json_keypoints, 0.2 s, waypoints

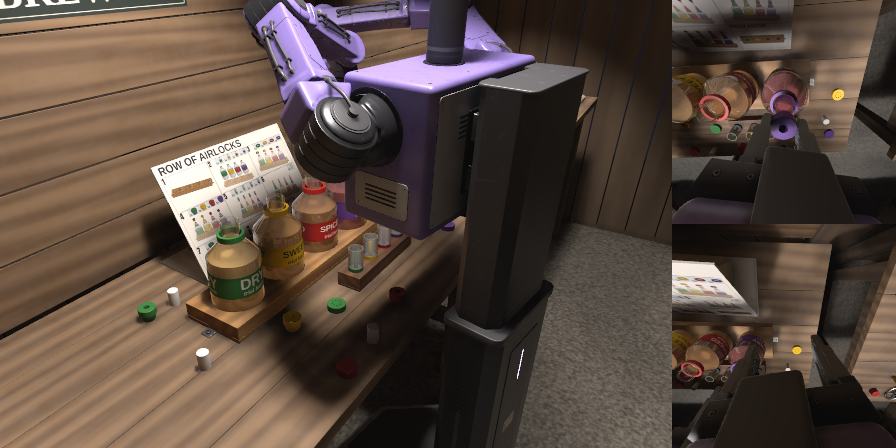R 579 -253 318, 0 1 -100, 35 -94 -1, 74. L 410 -153 274, 0 0 -100, -9 -100 0, 36. Base. Camera -410 757 671, 61 -64 -46, -73 -68 -1
{"right": {"points": [579.7, -253.6, 437.6, 562.9, -209.0, 317.8, 595.8, -296.9, 317.3]}, "left": {"points": [409.9, -152.8, 394.4, 407.6, -181.2, 274.5, 412.9, -125.3, 274.3]}, "base": [0.0, 0.0, 0.000]}

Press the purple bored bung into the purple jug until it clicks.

{"right": {"points": [579.8, -253.4, 437.5, 562.9, -208.9, 317.8, 595.9, -296.8, 317.3]}, "left": {"points": [411.2, -152.8, 376.9, 409.3, -176.4, 257.0, 413.7, -130.2, 256.8]}}
